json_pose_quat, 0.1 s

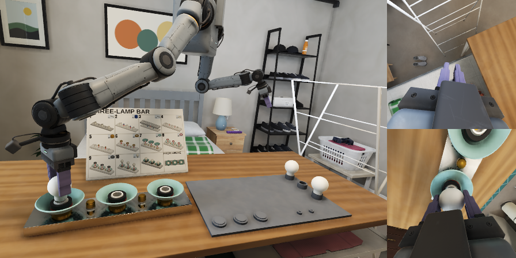R -178 -748 110, 0 0 -100, 90 -43 0, 56. L 438 301 271, 48 13 -87, -4 -98 -17, 14. Base. Camera 292 -1194 446, -22 94 -26, 97 24 8
{"right": {"position": [-0.178, -0.748, 0.110], "rotation": [0.001, 0.847, 0.532, 0.001], "gripper": 0.056}, "left": {"position": [0.438, 0.301, 0.271], "rotation": [0.076, -0.966, 0.042, -0.243], "gripper": 0.014}, "base": [0.000, 0.000, 0.000]}

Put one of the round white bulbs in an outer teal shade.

{"right": {"position": [-0.178, -0.748, 0.108], "rotation": [0.001, 0.946, 0.324, -0.004], "gripper": 0.051}}
